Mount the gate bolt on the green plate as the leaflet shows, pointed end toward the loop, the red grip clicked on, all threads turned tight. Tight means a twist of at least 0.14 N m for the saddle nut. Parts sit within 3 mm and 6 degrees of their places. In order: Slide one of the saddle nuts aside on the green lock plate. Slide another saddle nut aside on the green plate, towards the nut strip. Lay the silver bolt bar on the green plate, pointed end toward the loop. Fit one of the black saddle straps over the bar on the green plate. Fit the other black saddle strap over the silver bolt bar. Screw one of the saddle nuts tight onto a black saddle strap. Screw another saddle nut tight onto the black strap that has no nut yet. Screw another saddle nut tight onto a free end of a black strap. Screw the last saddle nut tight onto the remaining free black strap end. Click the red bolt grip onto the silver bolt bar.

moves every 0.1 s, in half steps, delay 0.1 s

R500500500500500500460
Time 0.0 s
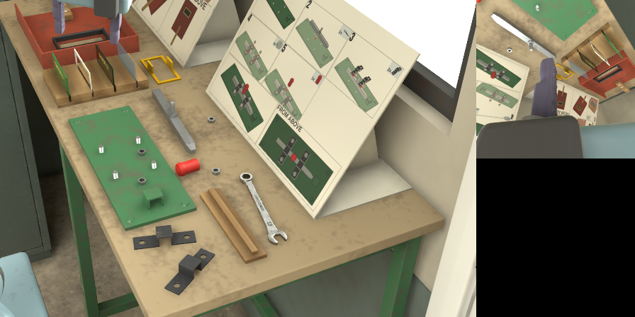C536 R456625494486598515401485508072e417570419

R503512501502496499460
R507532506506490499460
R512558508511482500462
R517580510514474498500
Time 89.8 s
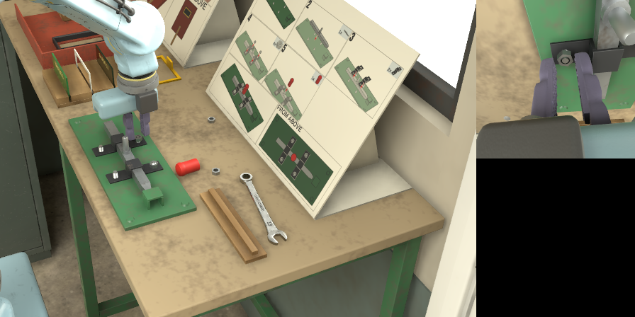C536 R463679510500600500421500439017e421581457

R493500505499390498500
R493500503500388500500
R491500500498386501500
R491500500499388498500
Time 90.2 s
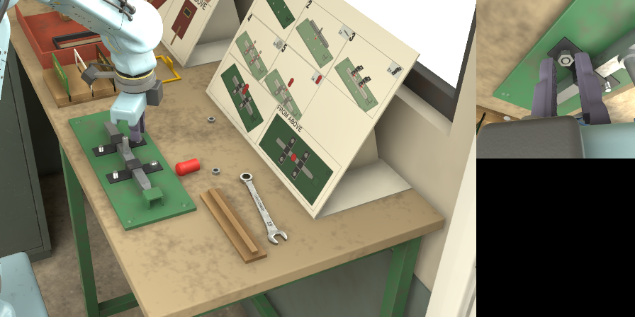C536 R461679510500600500493500400017e426580454

R491500500499390498500
R494500496499388498500
R496502495500386500500
R495500493500390500500
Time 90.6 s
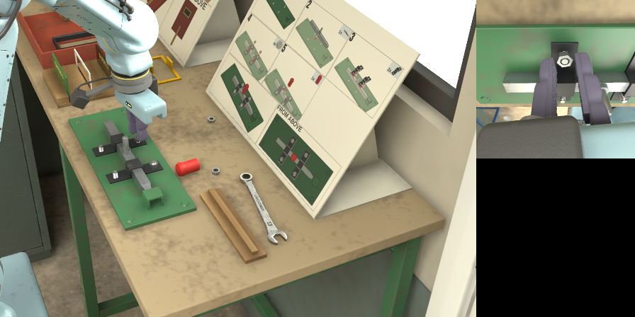C536 R460679510500600500571500429017e430580451

R495500493499392498500
R496500491499390498500
R498500490499392498500
R499502492500396500500
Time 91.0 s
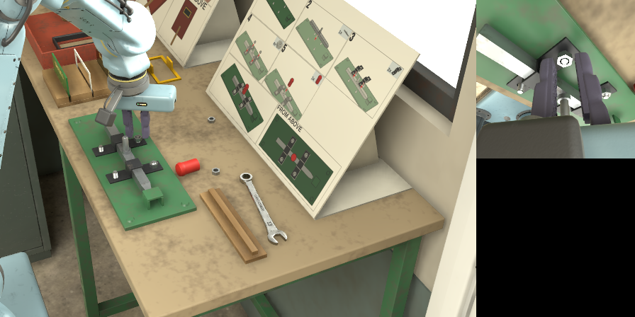C536 R459679508500600500600500503017e434579448

R499508494498406501500
R505512496499426498500
R504508498500458500500
R502502499500486500483
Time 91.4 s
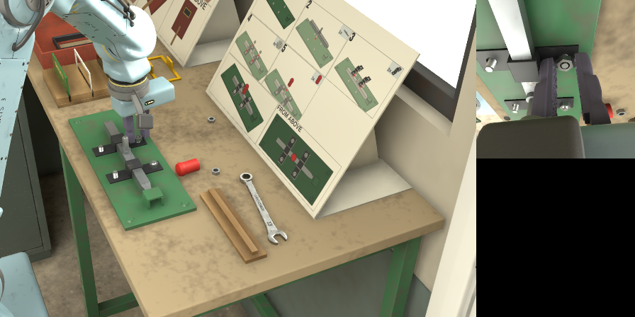C536 R459681507500600500579500562017e438580446

hold
R501500502500508500500
R499500503500538500500
R498500505500572500500
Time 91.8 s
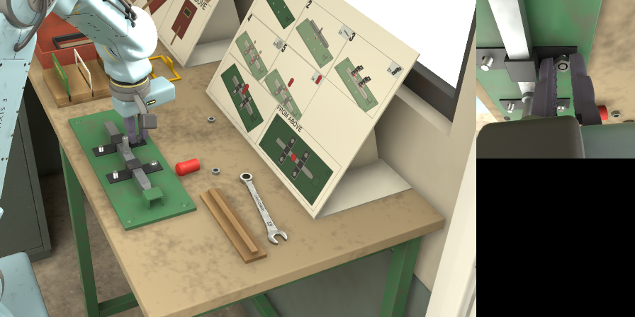C536 R460681507500600500581500559012e438580446

R498500505501592502500
R498500505501602502500
R500500504500606500500
R500500504500606500500e477500517
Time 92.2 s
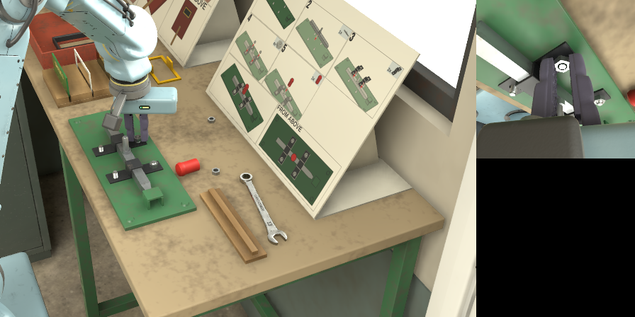C536 R459681508500600500600500493012e435580448

R502500504501610502500
R502500504503610501500
R503500503501614502500
R503500503501614502500
